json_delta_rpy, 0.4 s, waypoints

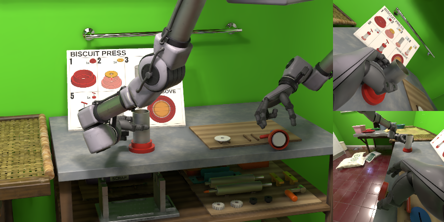R 92 -297 842, -41 46 -79, 75 67 0, 82, tips 15 -2 124, 25 95 126, 5 95 125, -11 40 66, -27 38 59. L 450 -39 843, -37 -91 -17, -93 37 0, 47, tips 15 -14 125, 23 -76 126, 5 -76 125, -12 -43 56, -28 -40 51. Base. Camera -571 1296 1349, 55 -79 -27, -83 -56 -1

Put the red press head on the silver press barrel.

{"right": {"position": {"x": -2.9, "y": 9.9, "z": -23.4}, "rotation": {"roll": -0.6, "pitch": -0.2, "yaw": 0.7}, "grip": 0.82, "thumb": {"thumb_x": 0.0, "thumb_y": 4.7, "thumb_z": 0.5}, "index": {"index_x": 0.2, "index_y": -0.3, "index_z": -0.7}, "middle": {"middle_x": 0.0, "middle_y": -1.5, "middle_z": 0.0}, "ring": {"ring_x": 0.0, "ring_y": 0.0, "ring_z": 0.1}, "little": {"little_x": 0.0, "little_y": 0.0, "little_z": -0.1}}, "left": {"position": {"x": -1.2, "y": 0.5, "z": -1.6}, "rotation": {"roll": 0.1, "pitch": 0.1, "yaw": 0.0}, "grip": 0.34, "thumb": {"thumb_x": 4.2, "thumb_y": -46.5, "thumb_z": -16.1}, "index": {"index_x": -1.9, "index_y": 25.3, "index_z": -7.0}, "middle": {"middle_x": 0.0, "middle_y": 24.3, "middle_z": -8.2}, "ring": {"ring_x": 0.1, "ring_y": -0.1, "ring_z": 0.0}, "little": {"little_x": 0.2, "little_y": -0.1, "little_z": -0.1}}}
